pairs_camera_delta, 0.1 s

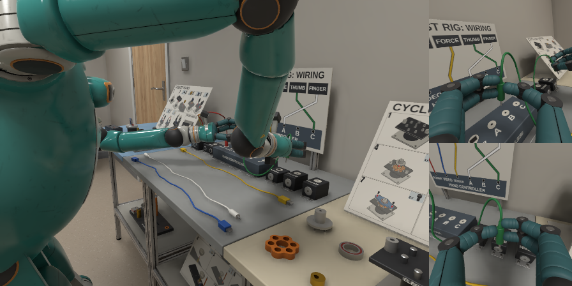R 210 19 745, 60 10 79, 79 6 -61, 5, tips 0 -12 128, 12 9 130, -12 10 130. L 93 -49 908, 98 -12 -13, -5 51 -86, 5, tips 0 12 129, 12 -9 130, -12 -10 130. Base. Camera 1126, 1 -97 -25

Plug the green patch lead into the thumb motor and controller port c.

R: position x=+22 y=+1 z=+19 rotation rx=+7.4 ry=+12.2 rz=-5.1 grip=-5 thumb thumb_x=+0 thumb_y=+11 thumb_z=-7 index index_x=+0 index_y=-9 index_z=-5 middle middle_x=+0 middle_y=-10 middle_z=-5 | L: position x=+46 y=+18 z=-14 rotation rx=-9.4 ry=-10.5 rz=-1.6 grip=-5 thumb thumb_x=+0 thumb_y=-11 thumb_z=-7 index index_x=+0 index_y=+9 index_z=-5 middle middle_x=+0 middle_y=+9 middle_z=-5
